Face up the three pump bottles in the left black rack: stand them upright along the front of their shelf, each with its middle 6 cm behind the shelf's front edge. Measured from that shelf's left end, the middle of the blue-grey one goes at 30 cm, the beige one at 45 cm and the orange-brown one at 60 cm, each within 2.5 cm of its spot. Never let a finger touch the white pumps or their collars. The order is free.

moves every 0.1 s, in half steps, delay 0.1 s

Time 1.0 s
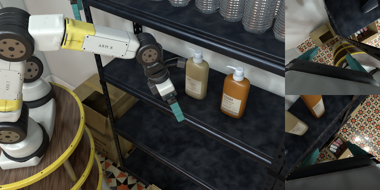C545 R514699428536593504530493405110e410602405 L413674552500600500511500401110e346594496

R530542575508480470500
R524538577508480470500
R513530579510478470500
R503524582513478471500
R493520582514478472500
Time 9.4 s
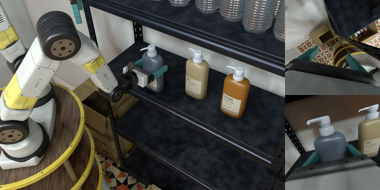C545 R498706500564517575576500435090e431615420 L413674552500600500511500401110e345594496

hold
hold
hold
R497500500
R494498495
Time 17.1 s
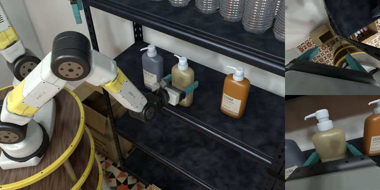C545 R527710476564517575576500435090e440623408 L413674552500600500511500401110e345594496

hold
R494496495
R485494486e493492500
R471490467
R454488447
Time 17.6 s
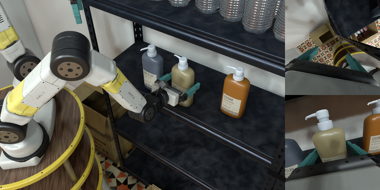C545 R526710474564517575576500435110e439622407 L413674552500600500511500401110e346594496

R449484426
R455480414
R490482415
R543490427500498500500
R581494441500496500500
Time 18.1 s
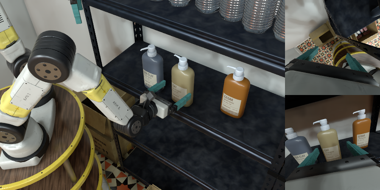C545 R516705455564517574576500435110e431616398 L413674552500600500511500401110e346594496

R594496449
R597496454500498500500
R599496455
R593498462e546552499
R589498472502500499500e545554504
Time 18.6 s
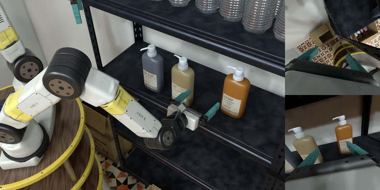C545 R544705440562518576578500437110e443629393 L413674552500600500511500401110e345594496

R572498490
R547502503499500498500
R521500509
R506498505
hold
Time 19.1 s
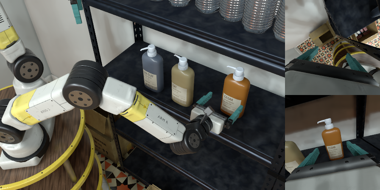C545 R558705438561518577578500438110e449637394 L413674552500600500511500401110e345594496

R498498501
hold
hold
R505500511
R516504523
R529508540
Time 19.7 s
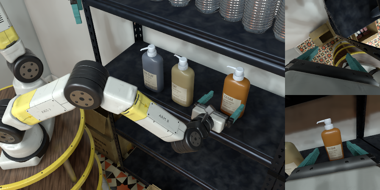C545 R560705440562517577578500438110e450637394 L413674552500600500511500401110e345594496

R542512554
R549512563
R546512560
R533508545
R520504527
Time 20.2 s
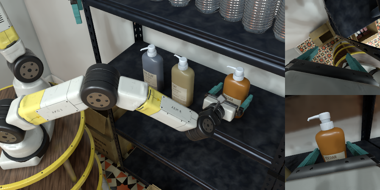C545 R572709455561518577578500438110e457647402 L413674552500600500511500401110e345594496

R509500513
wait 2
R496498498500500500460
R496498498500500500460
R499498498500500500460
hold
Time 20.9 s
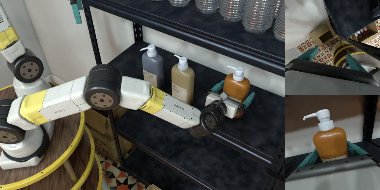C545 R574710457562518577578500438110e458649404 L413674552500600500511500401110e345594496

R497498500
R497498500500500500460
R496498501500500500490
R496498501500500500490
R496498501500500500490
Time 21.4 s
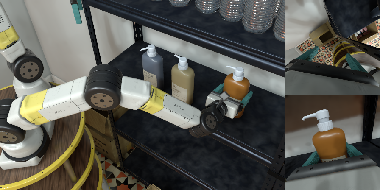C545 R574709457562518577578500437090e458649404 L413674552500600500511500401110e345594496

R497492500
R497486500
R497480500
R497476500
R497482500
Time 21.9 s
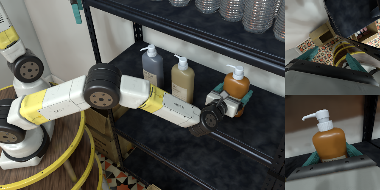C545 R574708457562518577578500437090e458648404 L413674552500600500511500401110e345594496

R497488500
hold
hold
R488496497
R472496493
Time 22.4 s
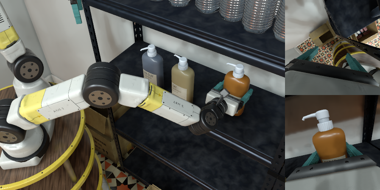C545 R574706457562518577578500437090e457647404 L413674552500600500511500401110e345594496

R455494486
R441494484502502499500
R437496484
R441500486500500500500
R457504489
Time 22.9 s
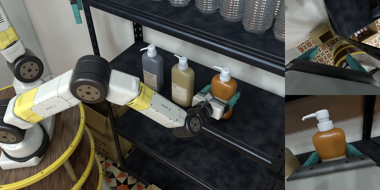C545 R559707453563517576577500436090e450636400 L413674552500600500511500401110e345594496

R478508494500500500500
R490510497
R494512499
hold
R497500500
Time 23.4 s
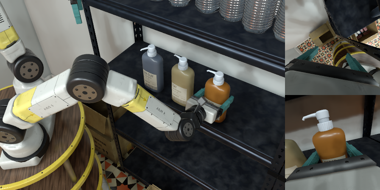C545 R556709453563517576577500436090e450636399 L413674552500600500511500401110e345594496

hold
hold
R497496500
hold
hold
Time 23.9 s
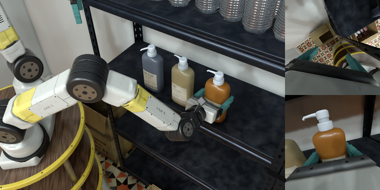C545 R556709453563517576577500436090e450636399 L413674552500600500511500401110e345594496

hold
hold
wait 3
R497498500500500500520
hold
hold
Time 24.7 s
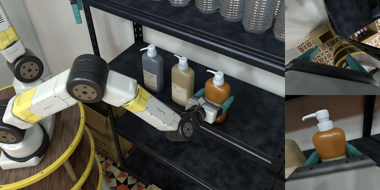C545 R556709453563517576577500436090e450636399 L413674552500600500511500401110e345594496

hold
hold
hold
R496500498
R490500490
R480496475
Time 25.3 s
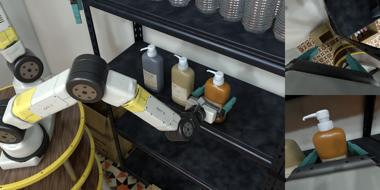C545 R556709452563517576577500436110e450636399 L413674552500600500511500401110e345594496

R463490455
R448486439
R439482426
R436480423
R439482426
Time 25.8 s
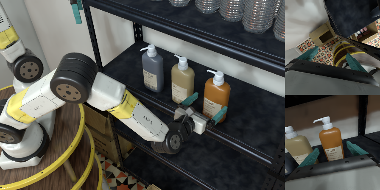C545 R543706437563517575577500436110e443629392 L413674552500600500511500401110e345594496

R446484436
R460488455
R476494473
R489496488
hold
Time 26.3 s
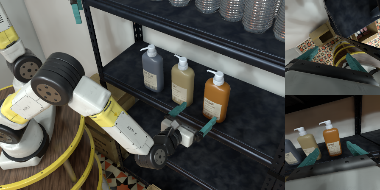C545 R533703424563517576577500436110e436623386 L413674552500600500511500401110e346594496

hold
hold
hold
hold
hold
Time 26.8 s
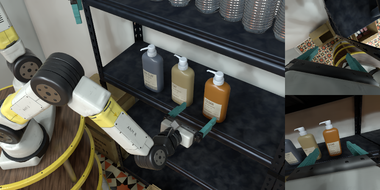C545 R533703424563517576577500436110e436623386 L413674552500600500511500401110e346594496

hold
hold
hold
hold
hold
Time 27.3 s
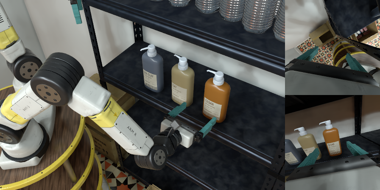C545 R533703424563517576577500436110e436623386 L413674552500600500511500401110e346594496

done
